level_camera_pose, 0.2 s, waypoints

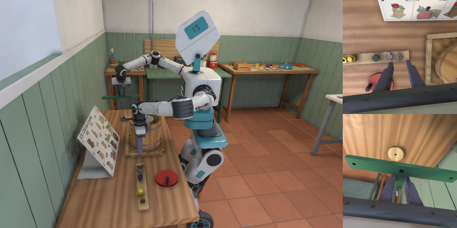R -364 562 1548, -14 85 51, -97 0 -26, 27. L -153 690 987, -2 100 -1, -26 0 97, 38. Base. Camera 823, 2 42 91, 100 -4 0
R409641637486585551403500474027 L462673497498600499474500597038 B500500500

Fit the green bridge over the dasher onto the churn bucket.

R423634627503585553400500505000 L462688495500600500466500594038
